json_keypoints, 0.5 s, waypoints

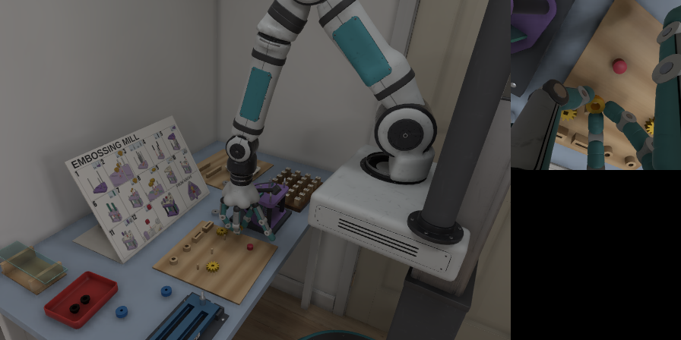R 409 101 63, 0 0 -100, 22 98 0, 17, tips 0 -16 146, 98 -32 141, 10 13 147, -10 14 146, -98 -32 141. Base. Camera -65 792 686, 47 -75 -46, -83 -55 5
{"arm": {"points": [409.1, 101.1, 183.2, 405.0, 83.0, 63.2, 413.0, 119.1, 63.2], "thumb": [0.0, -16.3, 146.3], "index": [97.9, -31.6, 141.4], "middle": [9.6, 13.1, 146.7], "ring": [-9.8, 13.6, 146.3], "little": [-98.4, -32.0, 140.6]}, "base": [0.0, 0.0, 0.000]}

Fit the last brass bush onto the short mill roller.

{"arm": {"points": [420.5, 39.7, 279.3, 417.7, 28.9, 159.3, 422.5, 50.3, 159.3], "thumb": [0.0, -10.6, 143.8], "index": [101.3, -32.8, 138.0], "middle": [6.9, 8.5, 144.3], "ring": [-7.0, 9.9, 144.0], "little": [-97.4, -31.7, 141.3]}, "base": [0.0, -0.1, 0.000]}
